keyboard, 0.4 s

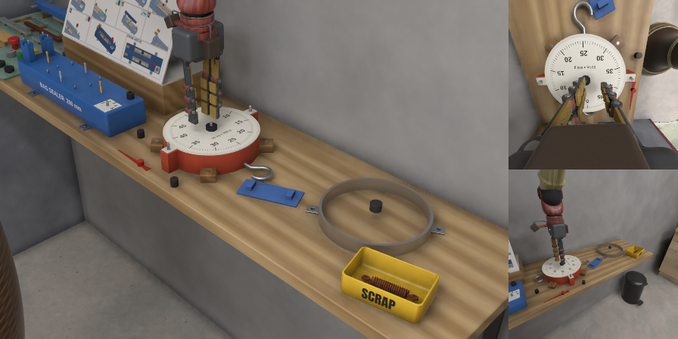R -106 627 1177, 0 100 0, -71 0 -71, 33. Camera 723, 0 55 84, 100 0 0

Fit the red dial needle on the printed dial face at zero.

> a78 s34 x10
